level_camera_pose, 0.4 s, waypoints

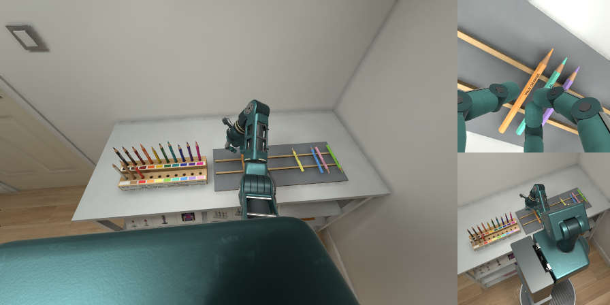R 53 610 495, 12 98 16, 98 -14 11, 12, tips 0 -26 152, 7 4 153, -8 5 153. Base. Head 85 52. Camera 717, 0 79 62, 100 0 0
R513652374512598516598486511012t500500500i500500500m500500500 B500500500 E500500

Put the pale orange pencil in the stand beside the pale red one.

R519663370514599501599486508012i499500500m501500500
